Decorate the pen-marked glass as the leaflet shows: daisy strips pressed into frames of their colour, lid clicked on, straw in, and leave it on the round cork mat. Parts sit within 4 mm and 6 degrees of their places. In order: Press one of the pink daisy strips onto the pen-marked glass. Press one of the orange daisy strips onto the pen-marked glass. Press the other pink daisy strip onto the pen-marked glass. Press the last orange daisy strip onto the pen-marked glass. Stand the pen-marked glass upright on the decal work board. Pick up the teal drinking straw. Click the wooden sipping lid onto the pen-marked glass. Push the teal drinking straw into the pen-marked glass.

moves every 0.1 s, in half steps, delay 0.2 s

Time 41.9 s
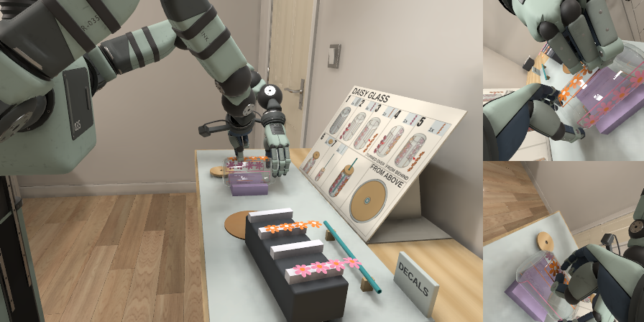C518 R502562447521597511486492599001t515528589i516548589m505537560r492534553e466469380 L522571451501600496480504598059t513496605i518423605m504428605r490428603e460487489

R536504501503502470500t500501501r500500498
R536504501503504470500t500500501i499502502m500500498
R532504502503504474500i499503502r500501499
R518504500501502484500m500500501r500501500
Rt500498501i499503502r500501501
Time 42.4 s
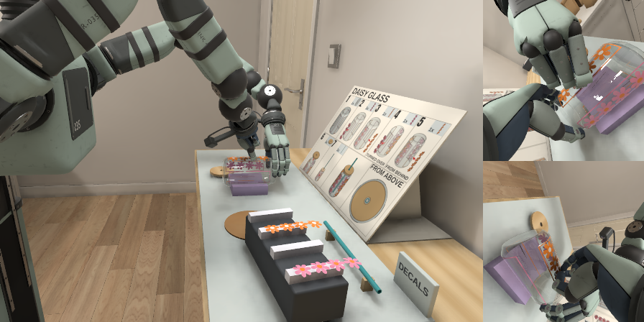C518 R511561448545588514485492599000t515531588i516546589m505537557r492534551e465469383 L522571451501600496480504598059t513496605i518423605m504428605r490428603e460487489

Rt500498502i499503502m500500502r500500502
R501504497m500500502
R500502496t500498502i499503502r500499502
R497494493t500494503i499506503m500500502
R490484485t499489502i498511502m500500502r500500502e497490484 L499498498499498498500
R490478469499498503500t499486501i498514501m500500503r500500503 L497494499488492497500
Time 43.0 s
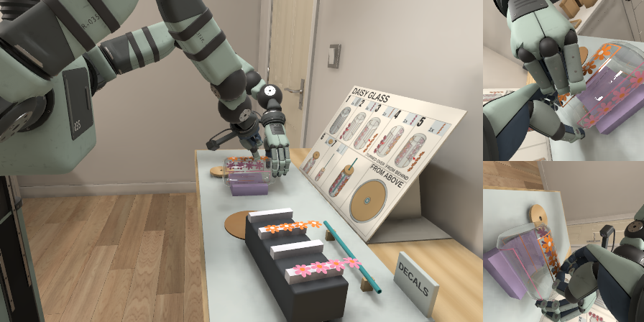C518 R513561449549586514486492599000t515531589i516548590m505537559r492534552e464469384 L522571451501600496480504598059t513496605i518423605m504428605r490428603e460488490

R497480451498498505500t499489501m500500502r500500502 L496490500473486495500
R506486433497498508500m500500502 L496490502466484494500
R514492418496496511500t500497499 L496490502465484492500
R519496405495496513500t500499499 L497494499467490491500
R520500398496496515500 L497498499466496489500t507486500i497511500
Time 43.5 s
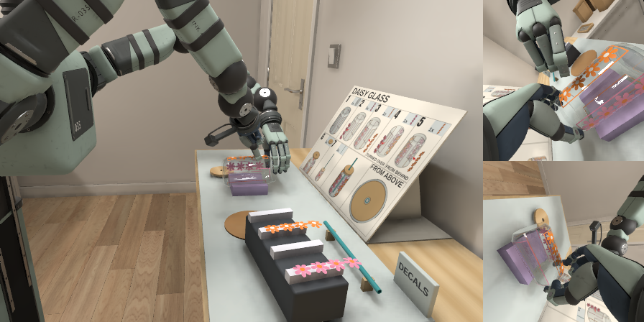C518 R512557439546588513485493599021t514516592i513563592m505536562r492534555e463465376 L522569451505598480472520594058t510496605i519423605m504428605r490428603e457491497

R521500395495496513500 L498500501466498489500
R522500397493494514500 L496500502467498491500t510486500
R522500397493494514500 L495500503465500492500
R522502397493496514500 L496502502464500490500
R522502397495496513500 L499504503467504491500
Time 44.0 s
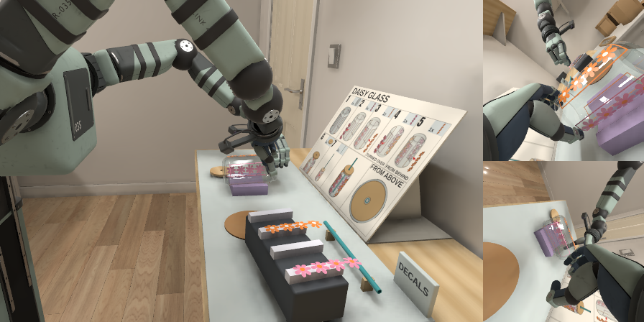C518 R518557412534593511481495598022t514515591i513564592m505536563r492534555e467465359 L522569451514587452472550582059t510497605i518423605m504428605r490428603e454504508

R522502397495496513500 L499506503468508493500
R522502397493496514500 L497508504473510495500t503486499
R523502398493494514500 L497508504478510495500
R521502399495494513500 L498506501482510495500
R521502399495496513500 L498508501486508498500t500487500
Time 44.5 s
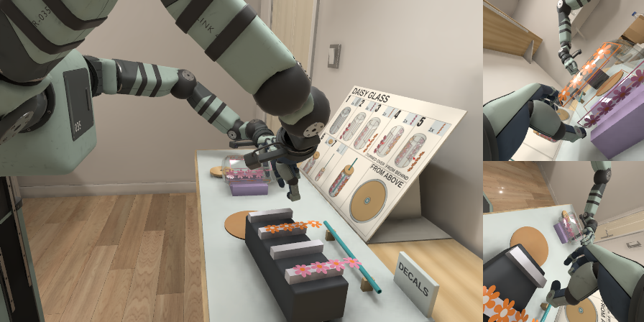C518 R524558384521597507477498597022t514515591i513564592m505536563r492534555e470470344 L522570452516568428481574565059t515497605i517423605m504428605r490428603e453527510

R519502400493496514500 L496504500491506500500
R519504405493496514500 L496500500496502500500
R519504414494496512500 Lt499489500i501511501
R517504423496496511500
R513502434495496509500
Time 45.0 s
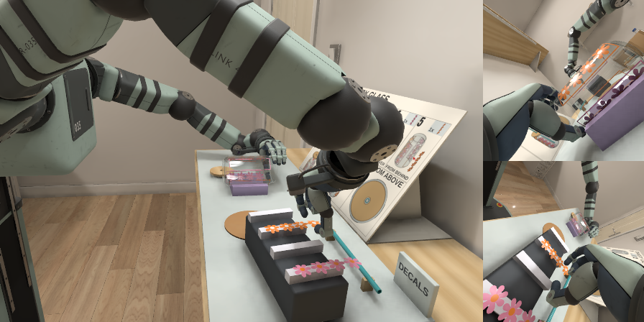C518 R529559357508600503473499596022t514515591i513564592m505536563r492534555e473482331 L522571452512559420486581557058t515496605i516422605m504428605r490428603e453541505

R509502445497498508500 Lt499486499i500515500m500502500r500502500
R504500467
hold
Lt498486499i500513500
Lt498488500i500512501
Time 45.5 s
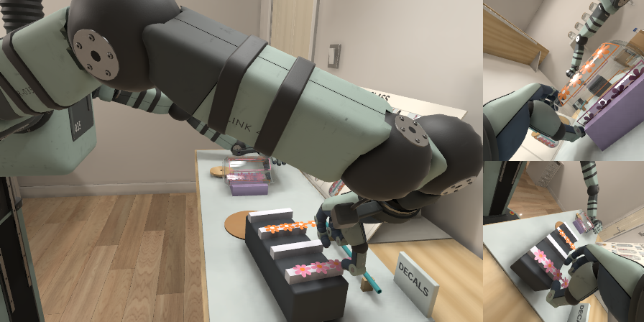C518 R533560341500600501471499596022t514515591i513564592m505536563r492534555e475496322 L522571452512559420486581557058t515495605i517422605m504429605r490430603e453541505

Lt498489500i501511501m500499500
Lt498491500i501510501
R495498504 Li501512500
R494498507 Lt499487500i500515500
R496498506 Lt498486499m500501500
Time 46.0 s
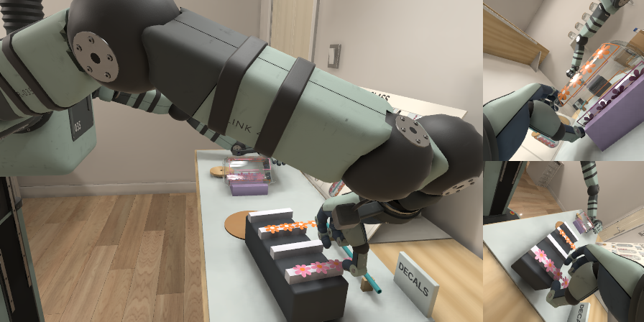C518 R533560341500600500471500596022t514515591i513564592m505536563r492534555e475496322 L522571452512558420486581557058t514496605i518421605m504429605r490430603e453541505

Li500514500
hold
L496498502t499487499i500512500
R495500503 Lt499490500i500510501
R493508503 Lt499496500i500504500
R492516506 Lt500501500i500500501
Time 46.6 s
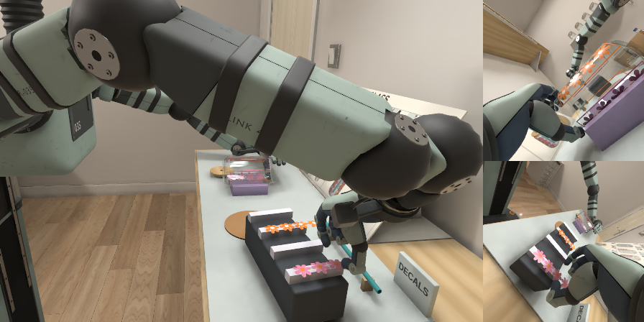C518 R533560341500600500471500596022t514515591i513564592m505536563r492534555e475495323 L522571452512559420486581557057t513495604i518421605m504430605r490430603e453541505

R490520507 L496498500i500499500m500499500r500499500
R490520507 L495496498502500499500t500501500m500498500r500498500
R493512503 L496494495513500500500t500501500
L496492495526500503500t500503500i500498500m500496500r500496500
L496492495533500504500t500507500i500495500m500492500r500492500
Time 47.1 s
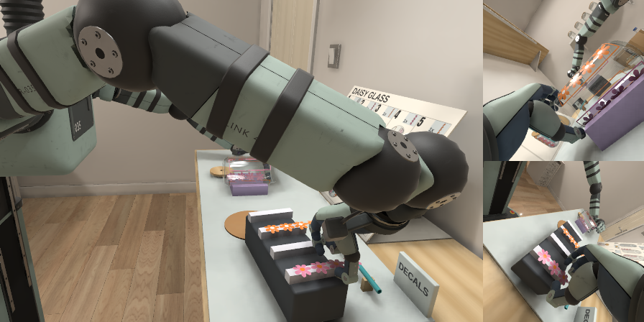C518 R532565343500600500471500596022t514515591i513564592m505536563r492534555e476495323 L522571452513560421486580558061t514497604i517419605m504429605r490429603e453540505

L496494495535500503500t499509500m500489500r500488500
L496494495536500505500t499506500
L496494497534500506500t499501500i500500501
R496498502 L498496496534500506500i500502500
L498496496534500506500
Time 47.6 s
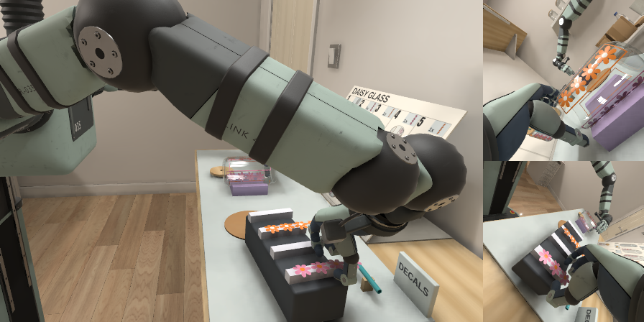C518 R531565343500600500471500596022t514515591i513564592m505536563r492534555e476495323 L522571452510581443483558580078t513506604i518414605m504417605r490417603e456518507

L497494495535500503500i500502500
L497496495535500503500
L497496495536500505500
L497496495534500506500
L497496495534500506500
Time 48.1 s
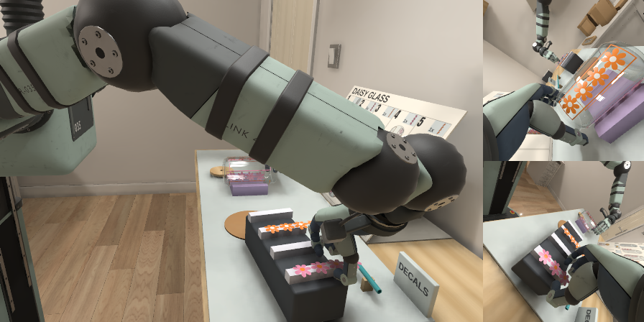C518 R531565343500600500471500596022t514515591i513564592m505536563r492534555e476495324 L522571451506596471480530594075t513504605i517417605m504417605r490416603e459498499

L498498496533500504500
L499498498521498503500
L497498499
hold
hold
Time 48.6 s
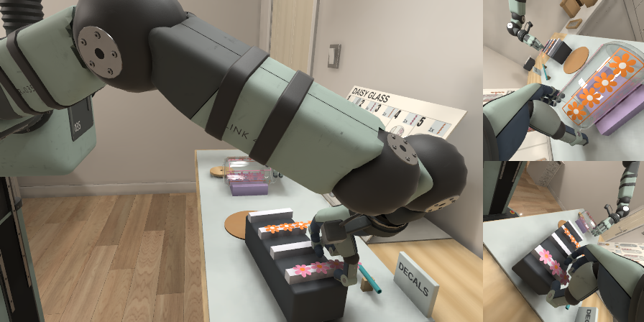C518 R531565342500600501471500596022t514515591i513564592m505536563r492534555e476495324 L522570451501600496479504598075t513504605i517417605m504417605r490416603e460486486

hold
hold
R496498500
hold
hold
Rt500502500i500498500 L498500501502502499500t500499500i500501500m500501500
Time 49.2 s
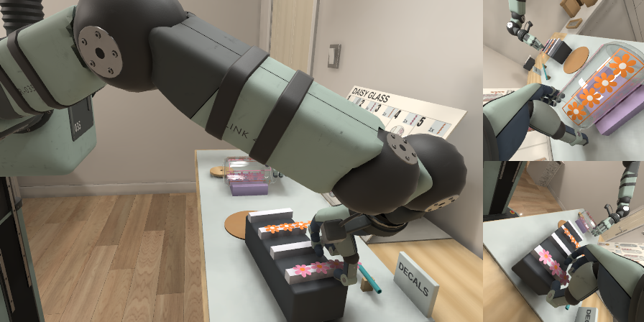C518 R531565343500600500471500596022t514515591i513564592m505536563r492534555e476495324 L522570451501600496479504598075t513504605i517417605m504417605r490416603e460486486

Rt501505500i501495500 Lt500496500i500505500m500505500r500503500
Ri501495500 L498498501502502499500t500492500r500507500
Rt500504500i500495500 Lt500496500i500505500m500505500r500510500
Ri501495500 Lt500496500i500499500m500505500r500504500
Rt500502500i501495500 L496500502498500501500t500501500i500499500m500505500r500504500
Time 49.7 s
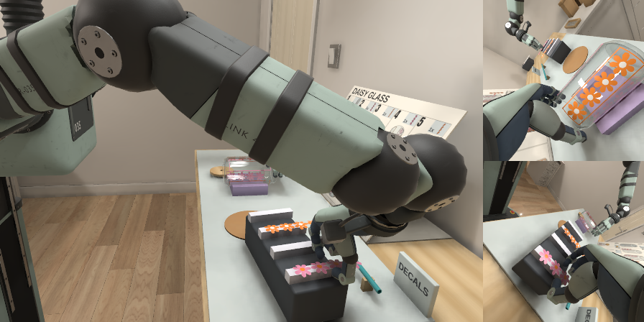C518 R531565342500600500471500596016t514519591i514559592m505536563r492534555e476495323 L523570451502600497480503598066t513499605i517421605m504421605r490421603e460486486

Rt500502500i501495500 L495498504484500499500t500497500i500503500m500501500r500503500
Rt501503500i500499500 L496496506469500495500t500491500i500507500m500501500r500502500
Rt500503500 L495496509463500493500t501485500i500510501m500502500
Rt500499499i500498499 L497496508462500494500t501485500i500509501r500501500
Rt500502498i501496498m500500499r500500499 L498498505462500494500t501485500i500511501m500504500r500503500
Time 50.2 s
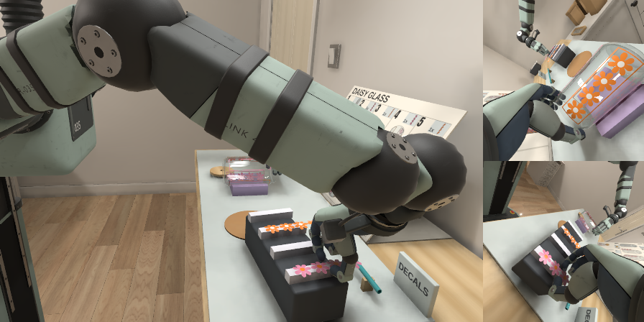C518 R531565343500600500471500596011t514522591i515555592m505536563r492534555e476495324 L522570451504598483480518596061t512497605i518422605m504425605r490427603e460490491

Rt500503498i501495498m500500497r500500497 L496502506462500494500i499513500
Rt500503499 L496502506462500494500t501487499
Ri500496499m500500497 L496502506462500494500
Rt500503499m500500497r500500498 L495504504462500494500t502487499
Rr500500498 L497506504462502494500
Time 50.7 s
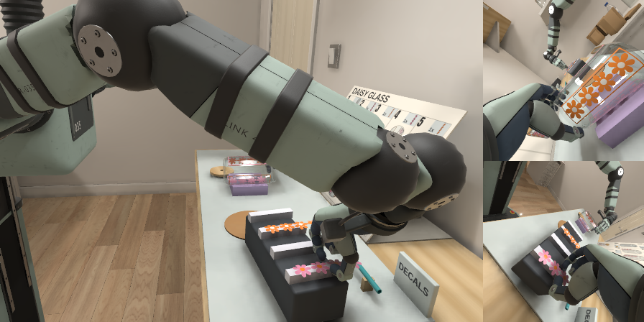C518 R531565343500600500471500596009t514523590i515554591m505536560r492534553e476495323 L522570452509586450483551584057t512495605i518422605m504429605r490429603e458507504

Rm500500497r500500498 L497508504463502496500
L495510504464500495500t502488500i500510501
Rm500500498r500501498 L495506504477498498500t502489500m500499500
Lt502491500i500509501
Lt501492500
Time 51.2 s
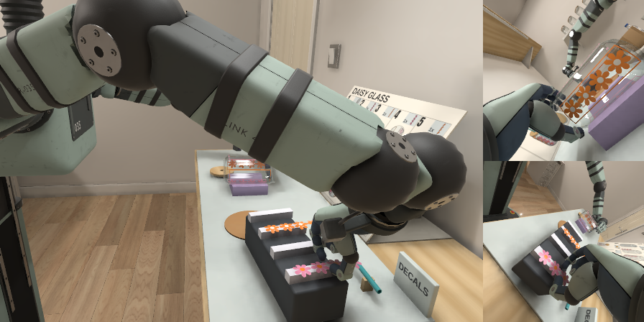C518 R531565343500600500471500596009t514524590i515554591m505537556r492534550e475495323 L522571452512565425486576563057t512495605i517421605m504429605r490429603e455533506

Rm500501499r500501499 Li500512500
Lt501493500i500509501
R496494502 Lt500498500i500503500
R496486502 Lt500499500i500499500
R498476501 L498496496498504501500t501500500i500499500m500499500r500499500
R497472504 L501492497502508504500t500501500i500499500m500498500r500498500
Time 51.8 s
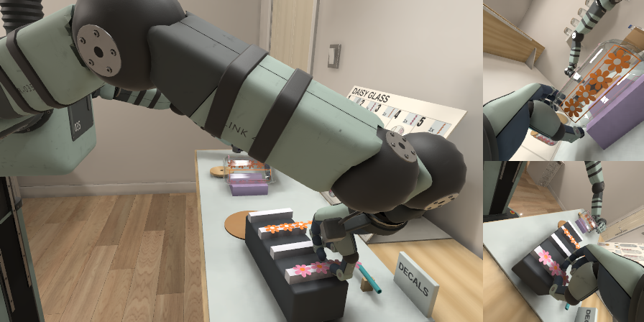C518 R531565343500600500471500596009t514524590i515554592m505537555r492536548e475495323 L522571452512564424486577562058t513495605i518420605m504428605r490429603e454537506

R493472514 L504486505511506504500
R490472531500502500500 L508476512518504500500t500503500i500497500m500496500r500496500
R485474553 L509464524521502499500t500508500i500494500m500491500r500491500
R481480571500504500500 L508456531524502500500t500511500m500488500r500487500
R478490588 L504448531525504501500t500511499i500495499m500487500r500486499
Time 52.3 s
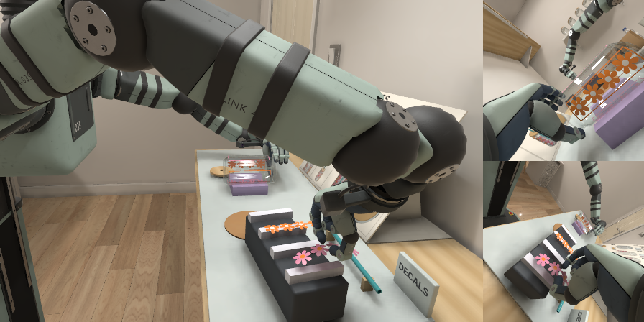C518 R531558346500600500472500596009t514524590i515554592m505538555r492536548e474490324 L524569453507569428487572568063t513497604i518418605m504426605r490427603e456534504

R474496599501504502500 L498446523525504501500m500491500r500490499
R474498603501506502500 L496454511524502500500t500503499
R474498603502506499500e499472545 L495466503522502500500
R474496603502506499500 L496480500513502500500
R473496601
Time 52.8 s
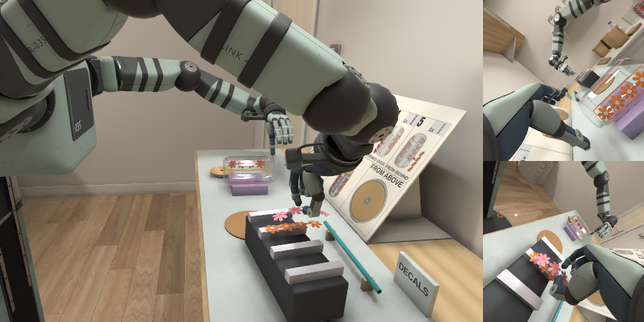C518 R525556369499600500475499597009t514524590i515554592m505538555r492536548e473479337 L525558460505583445488555582081t513510604i518411604m504411605r490411602e457516506

R476498602501504502500
R476498604503506501500
R474498603503506501500 L496498497
R473496601502504499500
R475498601502504499500
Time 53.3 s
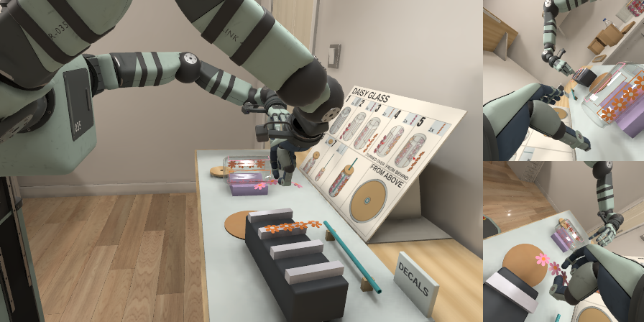C518 R519556397499600502480498598009t514524590i515554592m505538555r492536548e473473350 L525555461505586450489551586081t513510603i518410604m504411605r490410602e457512505

R476498602503506501500
R476498602
R475498601500504500500
R476500593500506500500
R477500586
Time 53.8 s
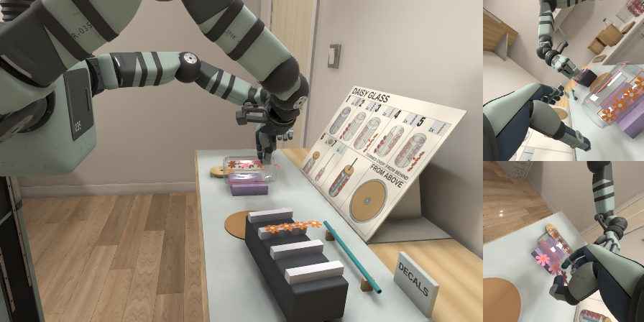C518 R513555425498600503484497599009t514524590i515554592m505538555r492536548e473473364 L525555461505586450489551586081t513510603i518410604m504411605r490410602e457512505

R481506571503504501500
R485510553 L496498497
R491516528
R495518513502500499500
R497512504
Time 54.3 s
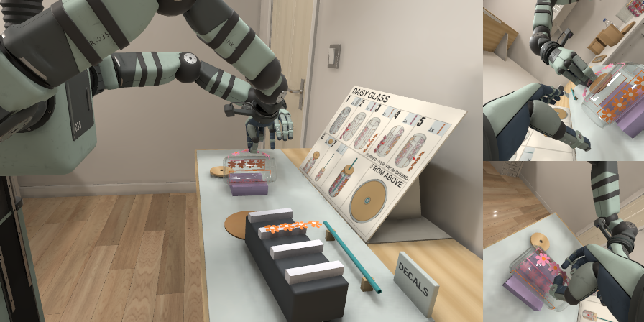C518 R508557447498600503488497599009t514524590i515554592m505538555r492536548e472476377 L525555461505586450489551586081t513510603i518410604m504411605r490410602e457512505

hold
hold
hold
hold
hold
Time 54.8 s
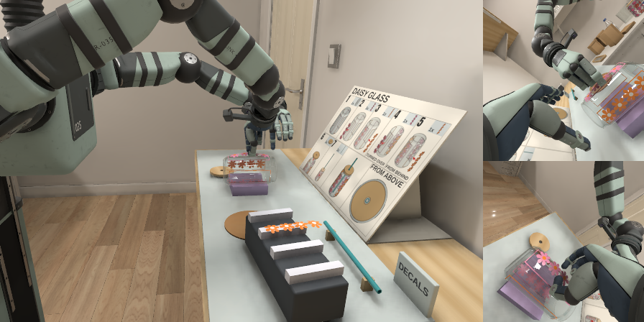C518 R508559449498600504488496599009t514524590i515554592m505538555r492536548e473478379 L525555461505586450489551586081t513510603i518410604m504411605r490410602e457512505

R499500494 L496498495
R501500493 L497498493
R499498494
hold
hold
hold
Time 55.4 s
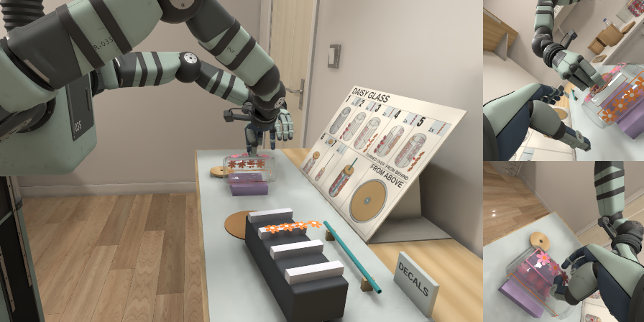C518 R508560449498600504488496599009t514524590i515554592m505538555r492536548e473478379 L525555460505586450489551586081t513510603i518410604m504411605r490410602e458511505

hold
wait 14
R497500493506502499500 L490526469518502500500t500492501i500508501m500503500r500504500
R494500487510504498500 L484552443532502502500t500489501i500511501m500507500r500508500
R495502485510504498500 L484556443539500503500t500487501i500513501m500510500r500510500
R495504489 L487552459539498504500t500494500i500506500m500511500r500511500e516442439
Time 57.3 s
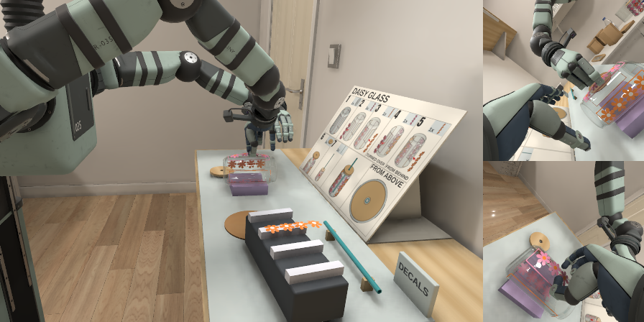C518 R508560449498600505489495599009t514524590i515554592m505538555r492536548e473477378 L525558459504588453489547588081t513509604i518412604m504411605r490411602e458509503

L491538476539496503500t500495500i500506500m500510500r500505500
L491522486539496503500t500496500i500502500m500499500r500506500
L496510491539496503500t500489501i500505501m500498500
R497500499 L496504491537496504500t501488501i500506501
L497498493523498502500t502486500i500510500m500502499r500503500
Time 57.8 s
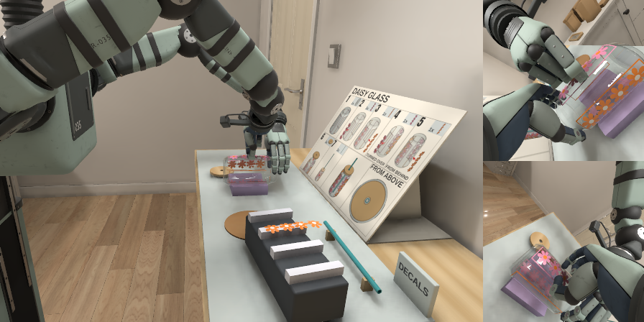C518 R507561447499600509490491599009t514524590i515554592m505538555r492536548e473477376 L523570450501599488486512598063t512499604i518423605m504424605r490423602e462491487

R497498499 Lt503486500i500511500m500503500
Lt503485500
Lt503485499i499512500m500502500
hold
R496502497502500499500 Li499513500
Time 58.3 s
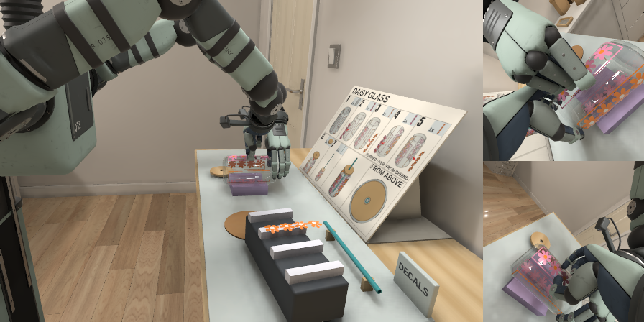C518 R507561447499600509490491599009t514523591i515553592m505538554r492536548e473477376 L523570450500600505485495599061t512497605i518423605m504424605r490428602e463485478

R498506496503502496500
R498508496 L497498499
R497510499
R497510499
hold
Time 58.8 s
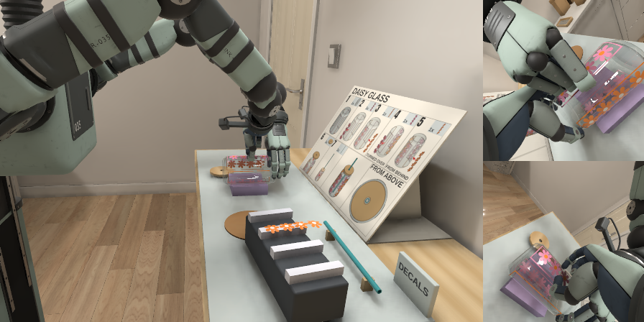C518 R507561447501599511491489599009t514524590i515554592m505538555r492536548e473477376 L522570450500600505485495599060t512496604i518422605m504425605r490428602e463485478

hold
R496506497
R498502496
R498498496
R498494496
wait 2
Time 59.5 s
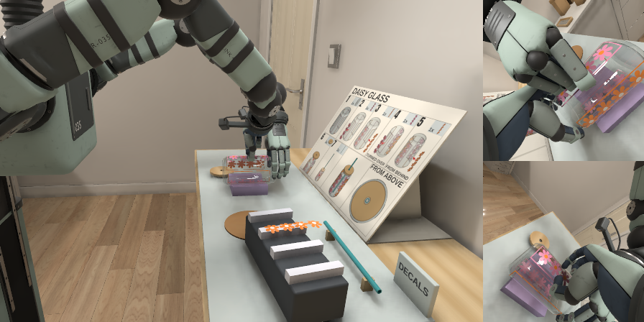C518 R507561447501599511491490599009t514524590i515554592m505538555r492536548e473477376 L522571450500600505485495599060t512496604i517422605m504425605r490428602e463485478

Lt502487500i500512500
hold
R497498499t501501499 Lt502488500i500511500m500499500
R497502499t500501500i500499500
R497506499t500499500i500501500 Li500513501
Lt502487500
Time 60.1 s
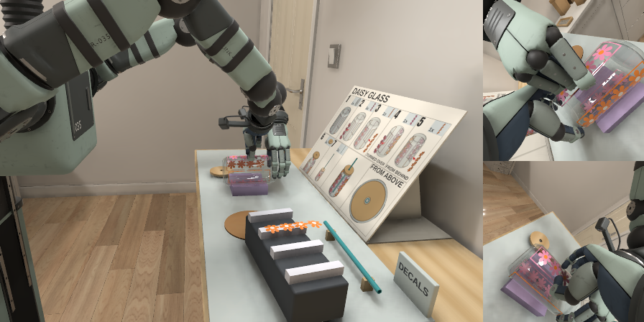C518 R507561447501599511491490599009t514524590i515554592m505538555r492536548e473476376 L522570450500600505485495599060t513495604i517422605m504425605r490428602e462485478

Rt500498500i500501500 Li500514501
Ri500502500 Lm500501500
Rt499495501i499505500
Rt499491501i499510500m500499502r500499502 Lt501486499
Rt499489502i498511501m500499504r500499504
Ri498511501m500500505r500499505
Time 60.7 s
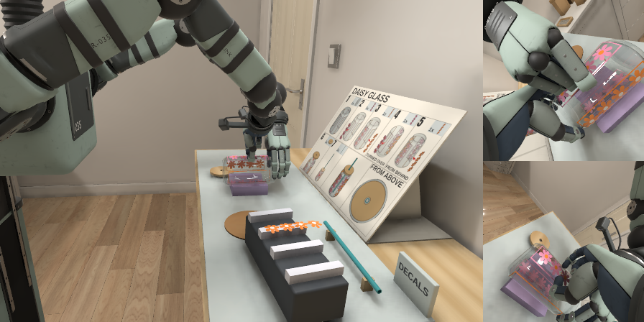C518 R507561447501599511491489599010t514523589i515555590m505538555r492536548e473477376 L522571450500600505485495599060t513496605i517422605m504425605r490428602e462485478

Rt500499500i499502500m500500505r500499505
Ri500498500m500500504
Rt501503499
Rr500500501
R496498502i500499500m500500501
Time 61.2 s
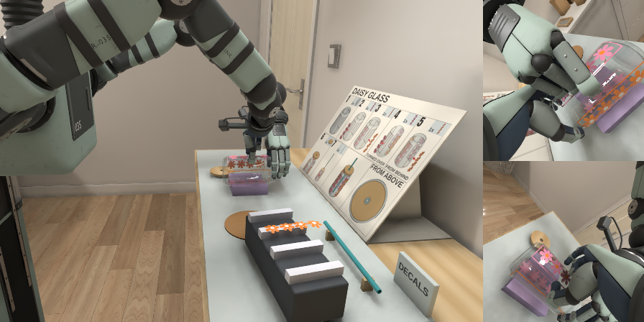C518 R507562447501599510491490599022t513515591i513564591m505537561r492534555e473477376 L522570450500600505485495599059t513496604i518422605m504425605r490428602e462485478

hold
R497498499
hold
Rt500500501
R499494498t500503501i500497500
R500484500504500500500t501506500i501493500
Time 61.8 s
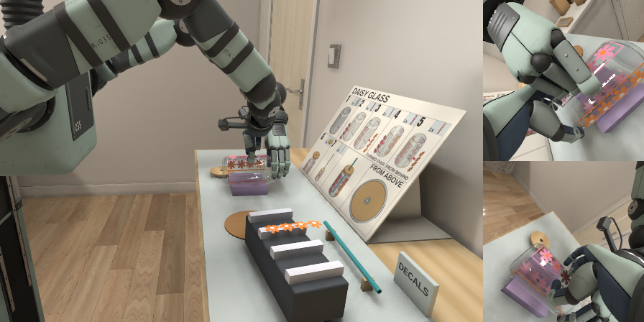C518 R507562447501599510491490599020t514516590i514562592m505537562r492534555e473477376 L522570450500600505485495599059t513495604i518422605m504425605r490428602e462485478

R494482501505500497500t500509500i501490500
R486486498503500492500t500505500i500498500
R477492498502502486500t500501499i501498499m500500498r500500499
R474496497501502484500t500497500i500498500m499500500r500500501
R474498497502502486500t501500500i500495500m500500501
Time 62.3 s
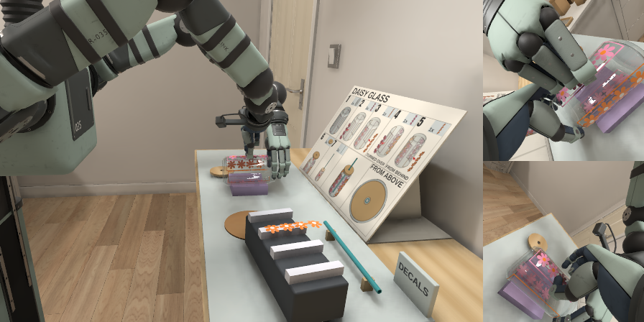C518 R506559447505599513491487599009t514524591i514555592m505537562r492534555e472474375 L522570450500600505485495599059t513495604i518422605m504425605r490428602e462485478

R476500496500502487500t500503500m500500501r500500501
R480504496501502488500i500497500
R488506497t500504500i500499500
R493508499501500497500t500499500i500499500
R496514500t500502499i500497499m500500499r500500498
